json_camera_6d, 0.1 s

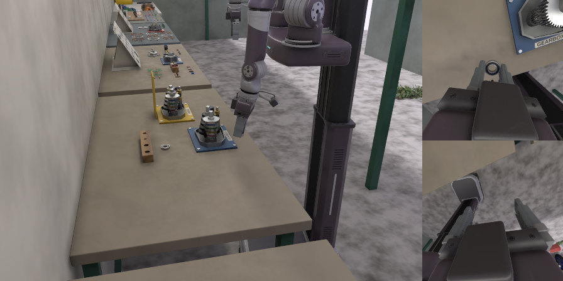R 117 -522 1897, 1 91 42, -2 -42 91, 94. L 98 -33 1322, -18 86 47, 30 -41 86, 34. Base. Camera 648, -1 -90 -43
{"right": {"position": [0.117, -0.522, 1.897], "rotation": [-1.000, 0.019, -0.016, -0.023, -0.423, 0.906], "gripper": 0.094}, "left": {"position": [0.098, -0.033, 1.322], "rotation": [-0.936, -0.297, 0.189, 0.303, -0.410, 0.860], "gripper": 0.034}, "base": [0.000, 0.000, 0.000]}

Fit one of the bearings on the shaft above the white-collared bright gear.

{"right": {"position": [0.117, -0.522, 1.897], "rotation": [-1.000, 0.019, -0.016, -0.023, -0.423, 0.906], "gripper": 0.094}, "left": {"position": [0.070, -0.069, 1.348], "rotation": [-0.936, -0.297, 0.186, 0.303, -0.417, 0.857], "gripper": 0.024}, "base": [0.000, 0.000, 0.000]}
